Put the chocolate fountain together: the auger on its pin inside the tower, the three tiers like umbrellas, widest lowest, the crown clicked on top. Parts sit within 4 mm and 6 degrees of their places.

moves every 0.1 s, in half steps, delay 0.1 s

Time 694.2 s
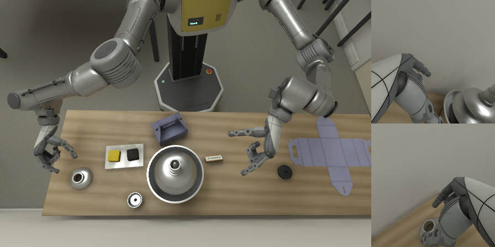C568 R394684283556561444426505432037t513514634i516588635m507547580r489544572e456611337 L544646285423561482473494596073t509510633i516388634m507453580r489456572e627649381

R480512505
R490506504
hold
R500498502
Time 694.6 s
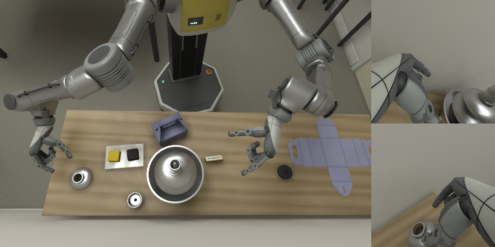C568 R389687283555561444426505433037t513514634i516588635m507547580r489544572e451615337 L543646285423561482473494596073t509510633i516388634m507453580r489456572e627649381

hold
R502498502
hold
R506504496
R512512491
R523526481500500498500
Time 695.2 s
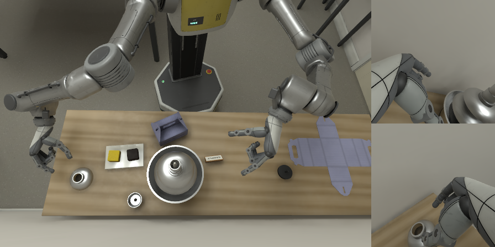C568 R389688283555561443426505433037t513514634i516588635m507547580r489544572e451615337 L544646285423561482473494596073t509510633i516388634m507453580r489456572e627649381

R533536472e531552489
R535540470e543560490
R533540472498502500500e542568492 Le496500498
R525532477e532554494
